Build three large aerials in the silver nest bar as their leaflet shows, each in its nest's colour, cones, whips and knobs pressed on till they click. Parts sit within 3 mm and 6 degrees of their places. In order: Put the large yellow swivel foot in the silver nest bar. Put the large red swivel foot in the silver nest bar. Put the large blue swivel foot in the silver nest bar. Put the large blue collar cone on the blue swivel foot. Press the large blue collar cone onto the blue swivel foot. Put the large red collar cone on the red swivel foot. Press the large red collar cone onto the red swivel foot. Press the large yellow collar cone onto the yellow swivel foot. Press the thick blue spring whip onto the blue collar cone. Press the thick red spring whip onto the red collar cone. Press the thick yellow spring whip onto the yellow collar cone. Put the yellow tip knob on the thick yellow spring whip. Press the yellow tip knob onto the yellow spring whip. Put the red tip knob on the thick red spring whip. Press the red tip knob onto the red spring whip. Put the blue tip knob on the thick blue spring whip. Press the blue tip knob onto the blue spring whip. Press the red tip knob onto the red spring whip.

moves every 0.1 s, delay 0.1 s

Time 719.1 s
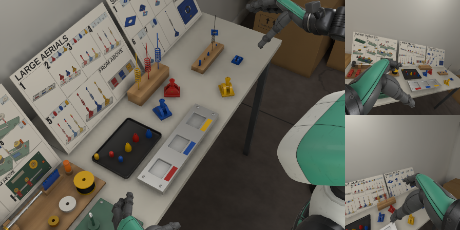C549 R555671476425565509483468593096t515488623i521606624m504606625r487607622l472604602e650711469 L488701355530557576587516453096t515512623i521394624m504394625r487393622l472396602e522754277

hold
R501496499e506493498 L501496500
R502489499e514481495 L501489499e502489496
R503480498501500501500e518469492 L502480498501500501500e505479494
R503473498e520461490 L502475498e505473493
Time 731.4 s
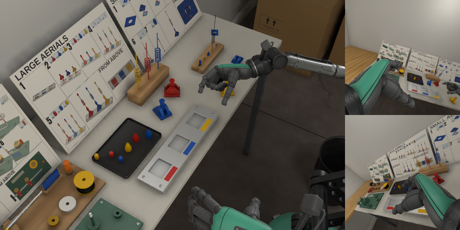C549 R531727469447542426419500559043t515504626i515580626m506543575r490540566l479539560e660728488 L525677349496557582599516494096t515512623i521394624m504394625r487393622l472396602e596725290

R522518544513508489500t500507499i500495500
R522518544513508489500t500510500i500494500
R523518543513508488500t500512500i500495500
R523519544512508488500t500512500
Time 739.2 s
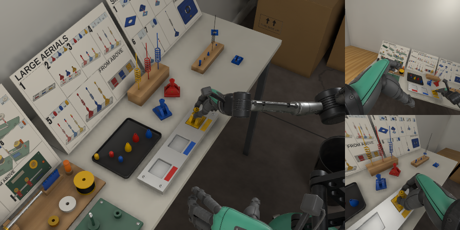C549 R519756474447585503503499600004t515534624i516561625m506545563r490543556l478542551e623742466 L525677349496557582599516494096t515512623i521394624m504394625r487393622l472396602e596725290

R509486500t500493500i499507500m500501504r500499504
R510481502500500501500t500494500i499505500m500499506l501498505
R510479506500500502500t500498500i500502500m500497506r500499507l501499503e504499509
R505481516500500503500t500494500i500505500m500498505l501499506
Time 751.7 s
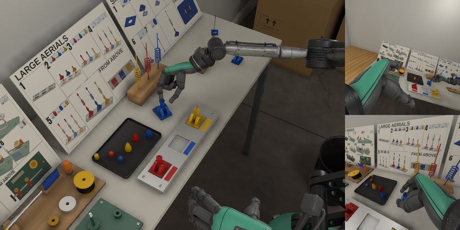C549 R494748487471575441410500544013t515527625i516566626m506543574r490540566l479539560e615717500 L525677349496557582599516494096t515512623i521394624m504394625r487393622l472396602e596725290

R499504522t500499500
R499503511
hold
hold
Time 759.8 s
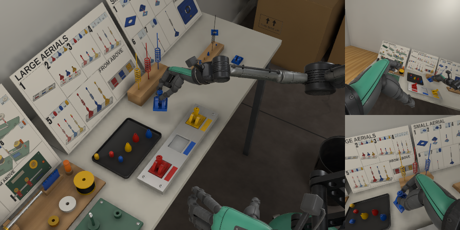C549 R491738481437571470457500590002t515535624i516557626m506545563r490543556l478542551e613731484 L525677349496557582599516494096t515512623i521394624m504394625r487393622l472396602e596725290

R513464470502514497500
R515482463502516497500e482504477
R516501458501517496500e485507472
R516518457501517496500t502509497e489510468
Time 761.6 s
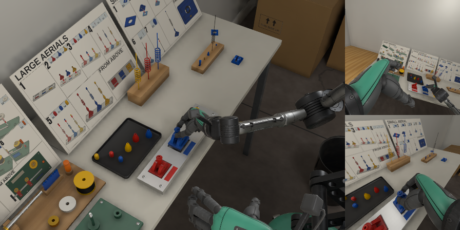C549 R504751450438578503502498600002t515534624i516557626m506545563r490543556l478542551e606738460 L525677349496557582599516494096t515512623i521394624m504394625r487393622l472396602e596725290

R500504500501498498500
R500505500
R499504500
R497502499500500501500
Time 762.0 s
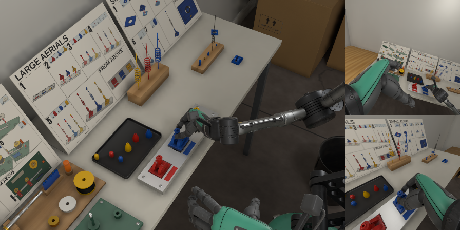C549 R504753450440580502500497600002t515534624i516557626m506545563r490543556l478542551e607738460 L525677349496557582599516494096t515512623i521394624m504394625r487393622l472396602e596725290

R499503500499500503500
R502505500499500506500
R505506501499500507500
R506505501498500506500
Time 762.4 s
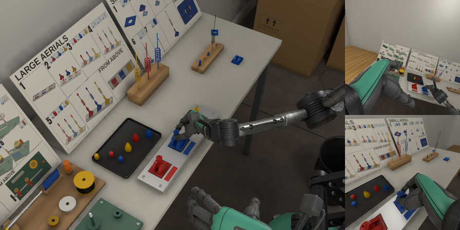C549 R503754450435576502500498600002t516535624i516557626m506545563r490543556l478542551e610739461 L524677349496557582599516494096t515512623i521394624m504394625r487393622l472396602e596725290

R504504500498500504500t500507498
R501502499
hold
hold
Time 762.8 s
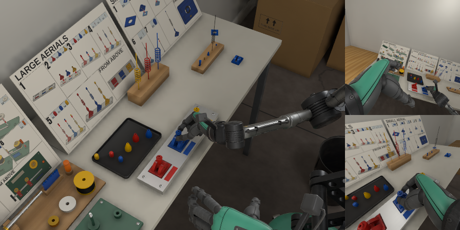C549 R504756451431573501501500600002t515535624i516557626m506545563r490543556l478542551e612740461 L525677349496557582599516494096t515512623i521394624m504394625r487393622l472396602e596725290

Rt501506499i501493498
R500499500t500502499i500498499
Rt500499500i500501500
Ri500502500
Rt501499500i500502500
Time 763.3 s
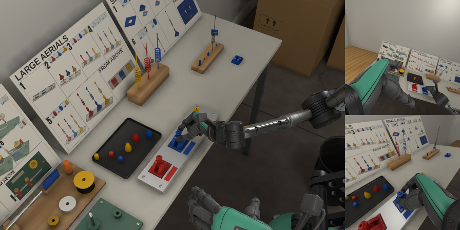C549 R504755451431573501500500600004t515533624i516558626m506545563r490543556l478542551e612740461 L525677349496557582599516494096t515512623i521394624m504394625r487393622l472396602e596725290

R501498500t501498500i500502500
R506493500t500494500i499507500m500500502r500499501l500499501
R511488500t500493500i499508500m500501504r500499502l500500503e505500507
R513484501500498500500t500495500m500499505r500498506l500499504
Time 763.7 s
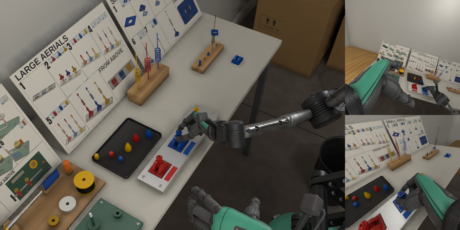C549 R506754450431573500500500600010t515529624i516563626m506545564r490542556l478541551e613740462 L524677349496557582599516494096t515512623i521394624m504394625r487393622l472396602e596725290

R510482504500496500500t500499500i500501500m500498507r500499504l501497504
R499482509500493500500t500499500i500502500r501497504l501498505
R488483514500490500500i500501500m500501503r500498503
R479489518500487501500m500500502r500499503
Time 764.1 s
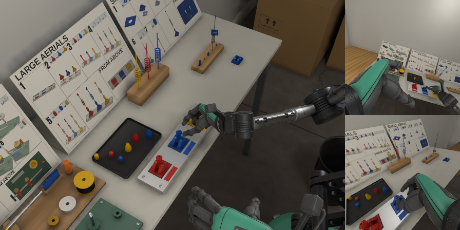C549 R508746453431573495493500600015t515526624i515568626m506543571r490540562l478539557e614739468 L525677349496557582599516494096t515512623i521394624m504394625r487393622l472396602e596725290

R474497521500485501500m500500502l500500502
R472507522500483501500r500500502e499489525
R473514521499483501500m500500502r500501502e500489525
R476519518499484501500l501500500
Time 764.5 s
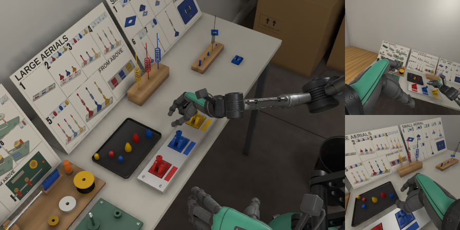C549 R497746460434572480471500596016t515526624i515568626m507544573r490539565l478539560e613735477 L525677349496557582599516494096t515512623i521394624m504394625r487393622l472396602e596725290

R479522514499486501500
R483519508500490501500
R488515503500494501500
R494509500
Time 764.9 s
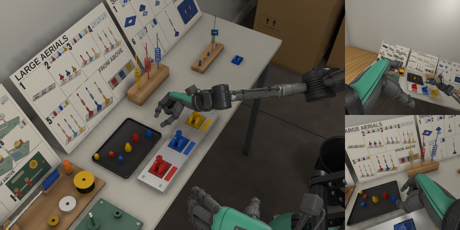C549 R488754465437571468454500589016t515526624i515568626m507544574r490540566l479539560e612733480 L525677349496557582599516494096t515512623i521394624m504394625r487393622l472396602e596725290

R497504500500499500500
R499501500500499500500
hold
hold
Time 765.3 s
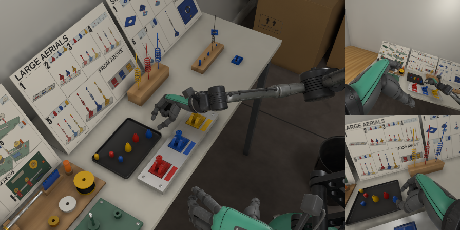C549 R487756465438571467453500588016t515526624i515568626m507544574r490540566l479539560e611732480 L525677349496557582599516494096t515512623i521394624m504394625r487393622l472396602e596725290

hold
R495505497
R490510495
R487512494
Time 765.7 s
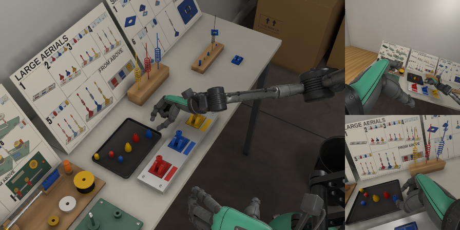C549 R485758464438571466452500588016t515526624i515568626m507544574r490540566l479539560e609733478 L525677349496557582599516494096t515512623i521394624m504394625r487393622l472396602e596725290

R488512494t500502500i500496499
R490511494t500504500i500494500
R492509496t500504500
R496505497t500504500i500496500
